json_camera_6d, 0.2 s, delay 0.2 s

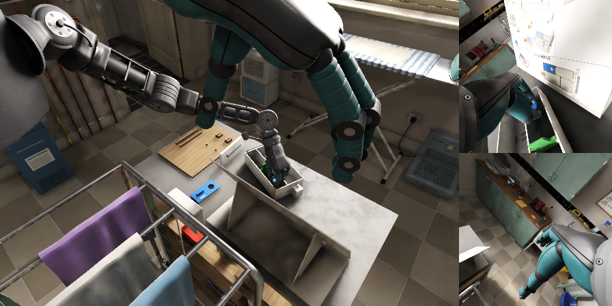R 34 -19 229, 3 73 68, 93 23 -29, 96, tips 15 -12 123, 21 106 124, 4 106 125, -13 107 122. L 160 102 1002, 2 76 64, -45 -57 69, 1, tips 15 -35 124, 16 -59 125, 7 -45 63, -10 -42 56. Base. Camera 806, -3 -73 -68
{"right": {"position": [0.034, -0.019, 0.229], "rotation": [0.368, -0.641, 0.674, 0.929, 0.230, -0.288], "gripper": 0.096, "thumb": [0.015, -0.012, 0.123], "index": [0.021, 0.106, 0.124], "middle": [0.004, 0.106, 0.125], "ring": [-0.013, 0.107, 0.122]}, "left": {"position": [0.160, 0.102, 1.002], "rotation": [-0.895, 0.301, -0.331, -0.447, -0.571, 0.689], "gripper": 0.001, "thumb": [0.015, -0.035, 0.124], "index": [0.016, -0.059, 0.125], "middle": [0.007, -0.045, 0.063], "ring": [-0.010, -0.042, 0.056]}, "base": [0.000, 0.000, 0.000]}

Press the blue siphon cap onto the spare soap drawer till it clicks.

{"right": {"position": [0.034, -0.019, 0.229], "rotation": [0.368, -0.641, 0.674, 0.929, 0.230, -0.288], "gripper": 0.096, "thumb": [0.015, -0.012, 0.123], "index": [0.021, 0.106, 0.124], "middle": [0.004, 0.106, 0.125], "ring": [-0.013, 0.107, 0.122]}, "left": {"position": [0.161, 0.109, 1.010], "rotation": [-0.894, 0.302, -0.331, -0.447, -0.571, 0.689], "gripper": 0.000, "thumb": [0.019, -0.061, 0.113], "index": [0.021, -0.034, 0.113], "middle": [0.007, -0.045, 0.063], "ring": [-0.010, -0.042, 0.057]}, "base": [0.000, 0.000, 0.000]}
